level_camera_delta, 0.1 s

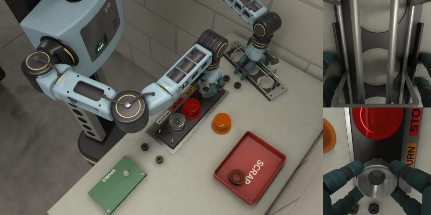R 112 841 559, 0 100 0, -75 0 67, 30, tips 19 -24 131, 19 23 131, -19 24 131, -19 -24 131. L 309 912 697, 0 100 0, -84 0 -55, 107, tips 19 62 131, 19 -62 131, -19 -62 131, -19 62 131. Base. Camera 927, -5 87 50, 100 5 0

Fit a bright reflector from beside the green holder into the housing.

R499527501500500500485t500506499i500489497m500488497r500513496 L500500500500500500501t500500500i500500500m500500500r500499500 B500500500
